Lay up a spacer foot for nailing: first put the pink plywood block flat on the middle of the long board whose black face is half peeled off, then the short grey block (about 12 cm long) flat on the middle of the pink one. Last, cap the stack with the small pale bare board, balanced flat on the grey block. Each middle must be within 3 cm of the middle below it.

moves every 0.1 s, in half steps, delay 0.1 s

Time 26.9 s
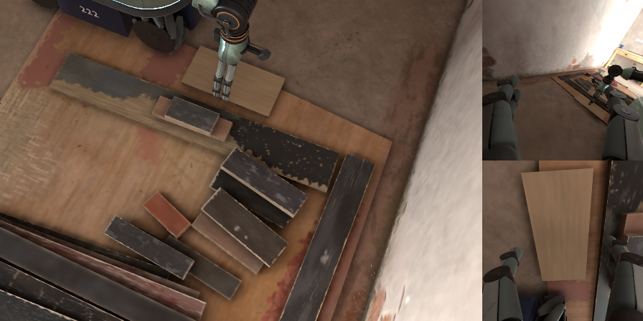C570 R509754398500600500462500407126t500428646i512571647m488571647e440671423 L563701503523507403408468476126t500575645i512426647m488426647e484656575

R500526497
R501512499
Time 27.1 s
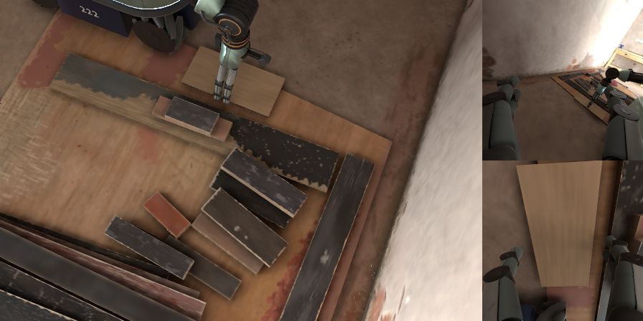C570 R509758398499600500462500407126t500428646i512571647m488571647e442671422 L563701503523507403408468476126t500575645i512426647m488426647e484656575

hold
hold
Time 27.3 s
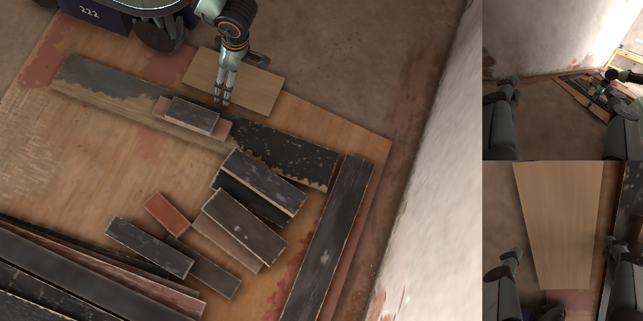C570 R509759398500600500462500407126t500428646i512571647m488571647e442671422 L563701503523507403408468476126t500575645i512426647m488426647e484656575

R501506499497500500500
R501512499496502501500
